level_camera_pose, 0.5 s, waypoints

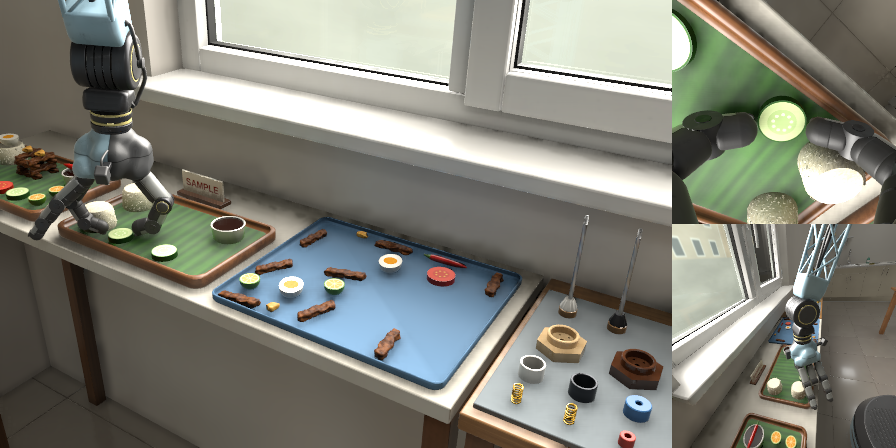R -342 511 968, -7 100 0, -100 -7 -6, 36, tips 0 -32 158, 30 119 162, 0 27 160, -30 121 160. Camera 1336, 1 45 89, 100 -2 0
R415628492493600500400493494036t500500500i500500500m500500500r500500500

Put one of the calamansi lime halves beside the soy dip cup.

R450622471496599490402494479039t500499500i500506496m500503500r500504497
